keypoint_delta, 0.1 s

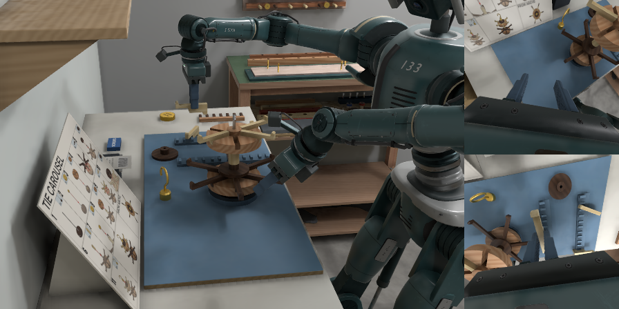R -102 550 1433, -1 100 0, -22 0 98, 11. L 77 561 1002, -52 78 35, 56 1 83, 52. Base. Camera 756, 0 44 90, 100 -1 0

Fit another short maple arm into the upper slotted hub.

R513481465495501510506501490 B500500500
